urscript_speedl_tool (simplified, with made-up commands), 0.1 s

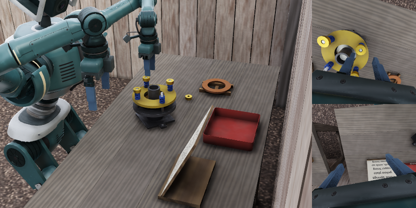R -169 549 980, -1 100 0, 18 1 98, 110. L -43 716 1469, 1 100 0, 32 0 95, 46. Base. Camera 898, -1 51 86, 100 3 0

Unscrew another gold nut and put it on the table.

right: speedl(in_tool([0.000, 0.000, 0.000, 0.00, 0.00, 0.00]), a=5)
right: rq_move(0)
left: speedl(in_tool([0.018, -0.027, 0.078, 0.01, 0.05, 1.02]), a=5)
left: rq_move(149)
set_base([0.000, 0.000, 0.00])
